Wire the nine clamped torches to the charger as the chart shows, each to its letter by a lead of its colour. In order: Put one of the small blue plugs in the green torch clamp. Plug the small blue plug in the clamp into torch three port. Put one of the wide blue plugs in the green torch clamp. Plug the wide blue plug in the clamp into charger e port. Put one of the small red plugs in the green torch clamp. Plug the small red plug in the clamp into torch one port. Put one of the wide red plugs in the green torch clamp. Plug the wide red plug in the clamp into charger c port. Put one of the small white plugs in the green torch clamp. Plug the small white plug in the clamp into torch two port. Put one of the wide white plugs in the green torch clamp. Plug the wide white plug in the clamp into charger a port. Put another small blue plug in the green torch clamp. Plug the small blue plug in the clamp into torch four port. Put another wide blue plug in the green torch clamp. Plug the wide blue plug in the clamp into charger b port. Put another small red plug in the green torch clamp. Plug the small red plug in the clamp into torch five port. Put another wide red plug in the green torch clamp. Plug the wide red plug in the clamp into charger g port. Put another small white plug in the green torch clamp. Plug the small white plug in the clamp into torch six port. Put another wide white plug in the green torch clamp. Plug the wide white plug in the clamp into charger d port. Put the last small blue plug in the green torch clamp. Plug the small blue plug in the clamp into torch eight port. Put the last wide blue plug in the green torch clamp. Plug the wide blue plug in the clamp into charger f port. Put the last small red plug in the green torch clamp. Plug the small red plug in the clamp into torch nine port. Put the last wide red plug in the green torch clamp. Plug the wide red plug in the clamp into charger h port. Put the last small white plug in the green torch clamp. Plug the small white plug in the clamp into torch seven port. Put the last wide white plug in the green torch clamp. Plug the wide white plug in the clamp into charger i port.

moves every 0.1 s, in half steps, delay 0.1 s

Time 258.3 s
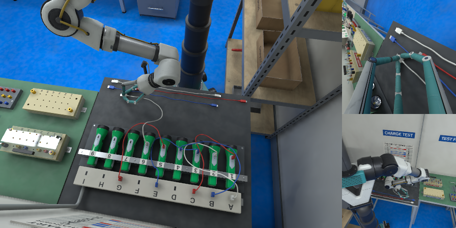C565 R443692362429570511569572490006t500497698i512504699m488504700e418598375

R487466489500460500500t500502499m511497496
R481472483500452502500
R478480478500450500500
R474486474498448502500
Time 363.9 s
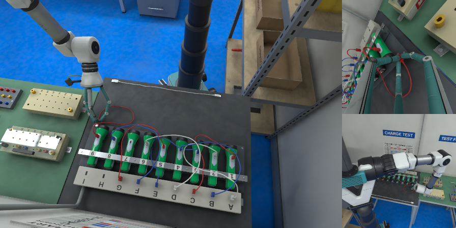C565 R419688328501570429499571570007t500497699i513505699m488505699e396550381

hold
hold
R504496500
R504496498
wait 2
Ri488498496
hold
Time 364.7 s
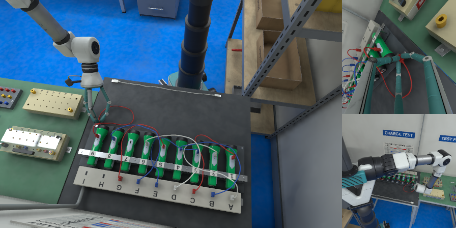C565 R419688327501570429499571570007t500497699i513505699m488505699e396550381

hold
R504502500494508500500
R506508498486514501500
R508512497482520503500
R506514498480522503500
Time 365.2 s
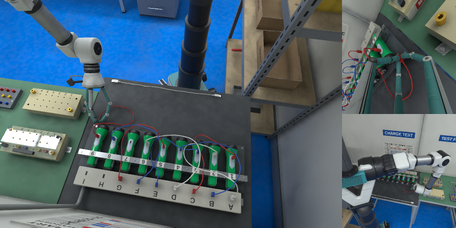C565 R419688327498567426502574567007t500497699i513505699m488505699e396552380

R504514496
R504512494492510503500i491499497m508499497
R502508494t500500499i497500499m503500499
Rt500499500i501500500m499500500
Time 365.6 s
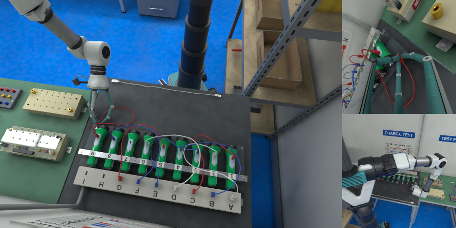C565 R419690325491562422506579562007t500497699i513505699m488506699e399559377

Rt500498500i501501500m499500500
Rt500497501i501501500m499501500
Rt500497500i502501500m498502500
Rt500493500i505503500m495503500
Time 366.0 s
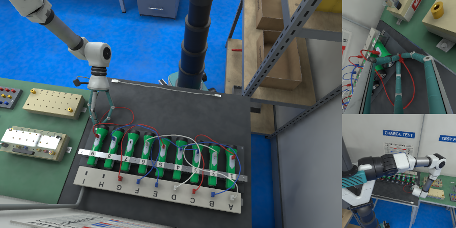C565 R419691325490562422506579561011t500494699i515506699m486506699e399560376

Rt500488500i506505500m493506500
Ri505506500m492507501
Rt500494501i504506501m493507502
Ri504506501m494508502
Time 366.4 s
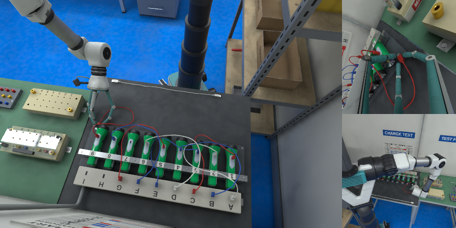C565 R419691325490562422506579561026t500482699i519509698m481508698e399560376

R502494502m494508502
R502488504498500500500i500503501m499504501
R505490512494502500500i497500501m503501501
R507494519488504499500
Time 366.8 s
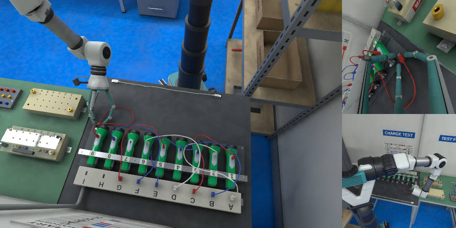C565 R419690325490561422506579561031t500481700i520512699m479512699e399560377

R508500527484508499500i496497500m504497500
R508502529482508499500t500504499i496498499m503498499
Rt500508497i492495497m507495497
R503500514492504501500t500499500i501500500m501500500
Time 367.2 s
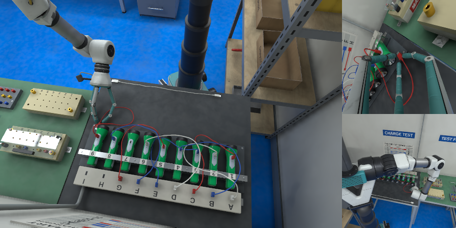C565 R420689328488555417508583555021t500484699i515509699m485509699e401564376

Rt500496501i503501501
Rm497502502
hold
hold
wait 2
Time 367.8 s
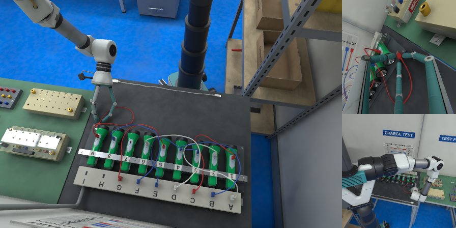C565 R420689329487553416509585552023t500482699i516509699m485509700e402567375

R500496502
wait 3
R506506500498510500500t500502500i498499500m501499500
R510512499500518500500t500503499i496498499m505497498
R512518499500518500500t500501500i499500500m502499500
R508518499t500502499i497499499m503498499
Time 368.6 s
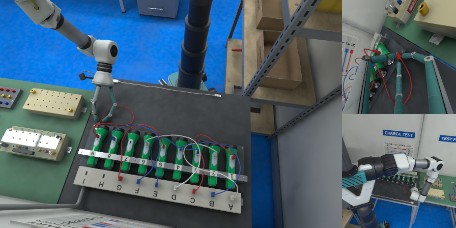C565 R420690329484553417511585552019t500484699i514508699m486508699e402568375

R504512500t500505499i493496498m506496498
Rt500499500i500500501m500499500
Rt500502500i497498499m504498499
Rt500499502i501501502m499501502
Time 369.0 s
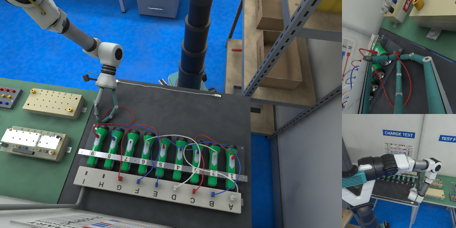C565 R420693329479553418513585551012t500486698i510506698m490505698e404571374

Rt500502501i498499501m502500501
Rt500503501m501499502
Rt500505500i496498501m503498501
Rt500501500i496498500m504498500
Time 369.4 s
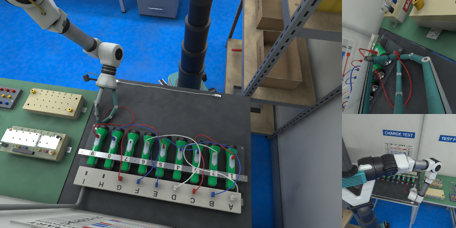C565 R420693329479553418513585552008t500487700i508505699m492505699e404571374

Ri495497500m505497500
Rt500505498i495497498m505497498
Rt500510497i490495496m510495496
Rt500514496i485492493m514492493
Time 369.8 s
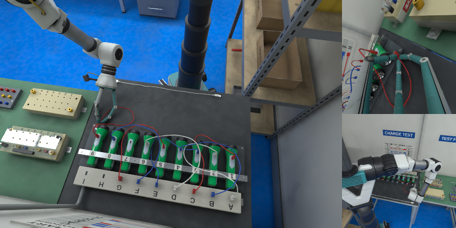C565 R420693329479553418513585551005t500488700i507503701m494503701e404571374

hold
hold
R503494508
R503488514m514493494
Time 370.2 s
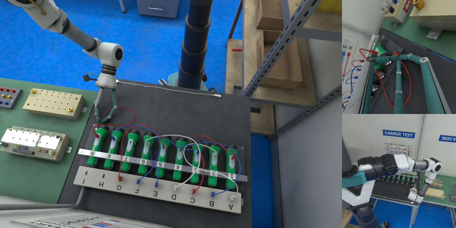C565 R420692329479553418513585551001t500492699i506503700m494503700e404571374

R503482520
R506476524
R506472526
R506470526
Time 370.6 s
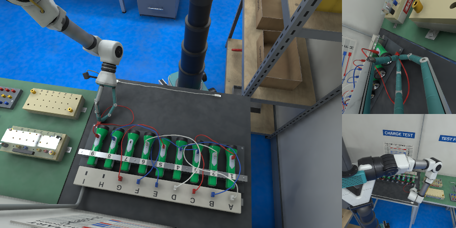C565 R421691331479553418513585551000t500494699i506503700m494502700e403570374

R503476520
hold
hold
hold
